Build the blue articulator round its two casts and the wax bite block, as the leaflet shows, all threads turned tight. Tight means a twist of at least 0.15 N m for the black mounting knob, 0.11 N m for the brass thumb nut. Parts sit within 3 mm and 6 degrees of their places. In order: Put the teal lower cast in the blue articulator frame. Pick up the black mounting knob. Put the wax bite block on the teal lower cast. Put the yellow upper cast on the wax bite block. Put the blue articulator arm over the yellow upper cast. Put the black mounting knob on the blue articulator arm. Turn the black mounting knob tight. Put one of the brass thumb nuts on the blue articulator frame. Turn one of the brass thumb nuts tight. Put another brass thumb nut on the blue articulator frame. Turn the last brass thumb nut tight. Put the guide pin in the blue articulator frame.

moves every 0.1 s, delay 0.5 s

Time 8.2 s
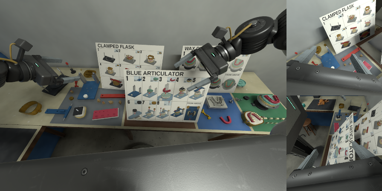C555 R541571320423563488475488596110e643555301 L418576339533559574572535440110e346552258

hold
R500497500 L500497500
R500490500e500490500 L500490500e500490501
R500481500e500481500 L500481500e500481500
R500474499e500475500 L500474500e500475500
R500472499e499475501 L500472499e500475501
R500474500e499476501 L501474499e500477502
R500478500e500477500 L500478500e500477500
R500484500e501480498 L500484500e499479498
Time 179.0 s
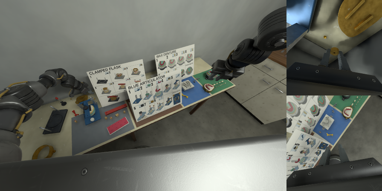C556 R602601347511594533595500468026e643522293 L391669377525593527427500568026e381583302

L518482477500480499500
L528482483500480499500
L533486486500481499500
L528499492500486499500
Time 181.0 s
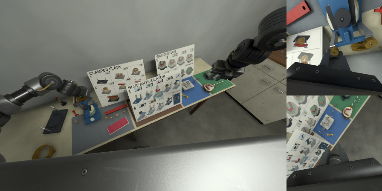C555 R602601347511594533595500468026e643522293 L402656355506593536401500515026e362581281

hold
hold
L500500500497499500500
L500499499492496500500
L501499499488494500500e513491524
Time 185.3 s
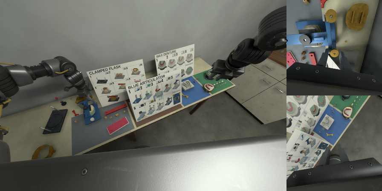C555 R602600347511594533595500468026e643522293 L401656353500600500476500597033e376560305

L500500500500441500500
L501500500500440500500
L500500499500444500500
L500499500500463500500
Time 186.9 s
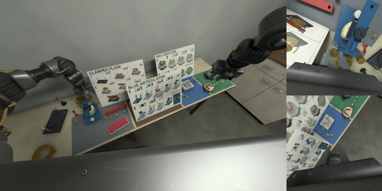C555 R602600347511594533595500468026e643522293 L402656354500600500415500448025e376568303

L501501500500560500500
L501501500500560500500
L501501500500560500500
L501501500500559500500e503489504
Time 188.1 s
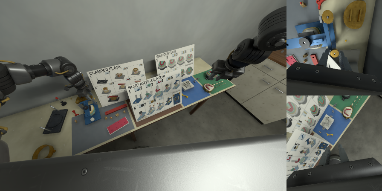C555 R602601347511594533595500468026e643522293 L402657353500600500495500600033e377558306

L500500500500440500500
L500499500500441500500
L500500499499441500500
L500500500500441500500
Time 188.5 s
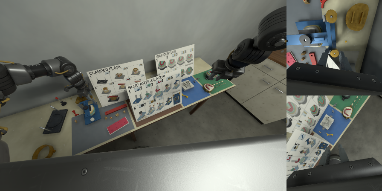C555 R602600347511594533595500468026e643522293 L401657354500600500476500597033e377558306

L500500500500440500500
L500500500500440500500e500507499
L500500500500444500500
L500500500500464500500
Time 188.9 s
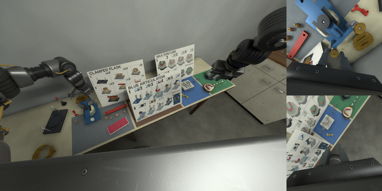C555 R602601347511594533595500468026e643522293 L401657353500600500412500548033e376562304

L500500500500485500500
hold
L500500500500500500487
hold
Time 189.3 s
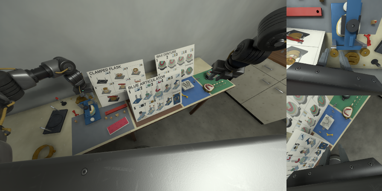C555 R602601347511594533595500468026e643522293 L402657354500600500405500469033e376566304

hold
hold
hold
L500500500500500500494
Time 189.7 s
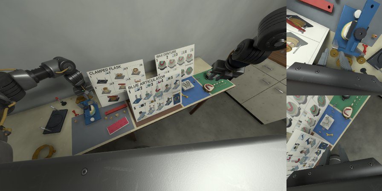C555 R602601347511594533595500468026e643522293 L401657354500600500414500448033e376568303

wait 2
L500500500500523500500
L500501500500546500500
L500501500500558500500
L500501500500559500500e501489503
L500501499500560500500
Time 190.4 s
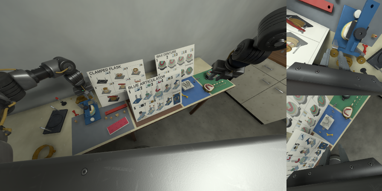C555 R602601347511594533595500468026e643522293 L401657354500600500414500448026e376568303

L500501499500560500500
L500501499500560500500
L501501499500560500500e503488505
L501501499500560500500
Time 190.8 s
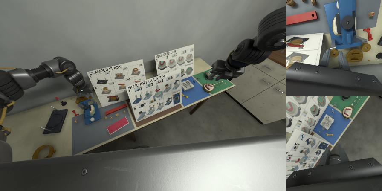C555 R602601347511594533595500468026e643522293 L401657354500600500400500505026e376566304

L501501499500556500510
L501501499499537500508
hold
hold
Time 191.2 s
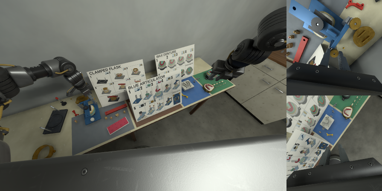C555 R602601347511594533595500468026e643522293 L401657354500600501436500577026e376562305

L499499500501496500500
L499499500501477500500
L499500500500456500500
L500500500500443500500
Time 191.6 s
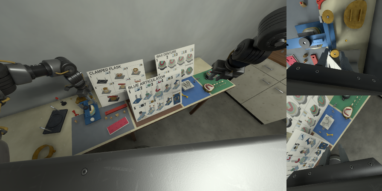C555 R602601347511594533595500468026e643522293 L402657353501600500495500600034e377558306

L500500500499441500500e500509499
L500499500500440500500
L501499500500441500500
L500500499500441500500
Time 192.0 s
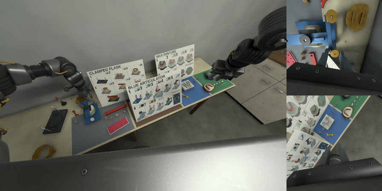C555 R602601347511594533595500468026e643522293 L401657354500600501475500597034e377558306

L500500500500440500500e500508499
L499500500500440500500
L500500500500445500500
L500500500500464500500
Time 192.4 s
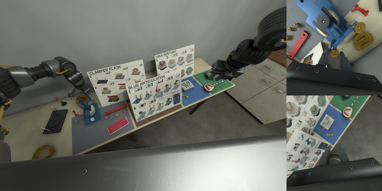C555 R602601347511594533595500468026e643522293 L401657354500600500412500548034e376563305

L500500500500484500500
L500500500
L500500500500500500487
hold
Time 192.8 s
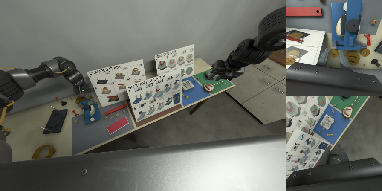C555 R602601347511594533595500468026e643522293 L401657354500600500405500469034e376566304

hold
hold
hold
hold
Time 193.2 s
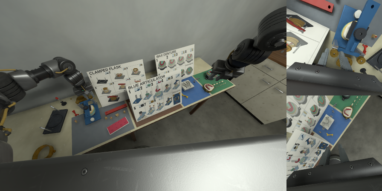C555 R602601347511594533595500468026e643522293 L401657354500600500415500448034e376568303

L500500500500504500493
L500500500500523500504
L500501500500544500500e501492503
L500501500500557500500
L500501500500560500500
L500501500500560500500
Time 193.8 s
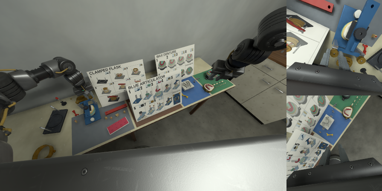C555 R602601347511594533595500468026e643522293 L401657354500600500415500448026e376568303

L500501500500560500500e502489504
L501501499500559500500
L501501499500559500500
L501501499500559500500
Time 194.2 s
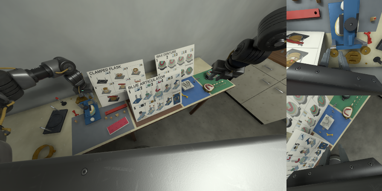C555 R602601347511594533595500468026e643522293 L401657354500600500400500495026e376566304

L501501499500557500510
L501501499500537500508e503491504
L500501500500516501500
hold
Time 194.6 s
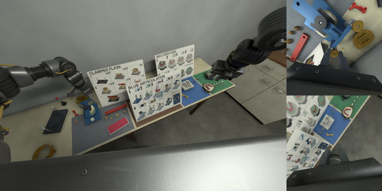C555 R602601347511594533595500468026e643523293 L401657354500600500429500570026e376562305

L499499500500496500500
L500499500500476500500
L500500499500455500500
L500500500500443500500
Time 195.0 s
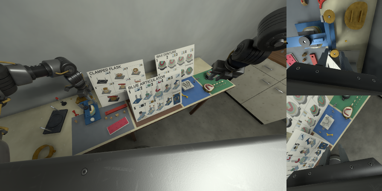C555 R602601347511594533595500468026e643522293 L402657353501600500493500600036e377558306

L499500500500441500500
L500499500500441500500
L500500499500441500500e498508497
L500500500500441499500
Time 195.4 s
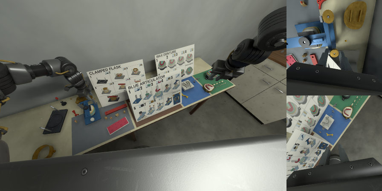C555 R602601347511594533595500468026e643522293 L401657354500600500484500599034e377558306

L500500500500441500500
L500499500500440500500
L501500500500444500500e500507498
L500500500500463500500
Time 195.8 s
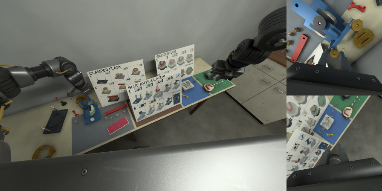C555 R602601347511594533595500468026e643522293 L401657354500600500418500557034e376563305

L500500500500485500500
hold
L500500500500500500487
hold
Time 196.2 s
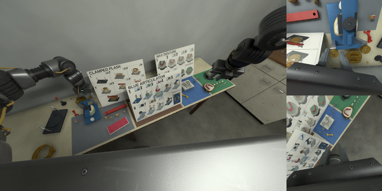C555 R602600347511594533595500468026e643522293 L402656354500600500402500479034e376566304

hold
hold
hold
L500500500500500500494
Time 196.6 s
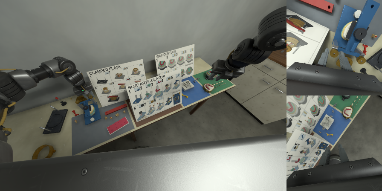C555 R602600347511594533595500468026e643522293 L401657354500600500415500448034e376567303

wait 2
L500500500500523500500
L500501500500546500500
L500501500500559500500
L500501500500559500500e501489503
L500501500500559500500
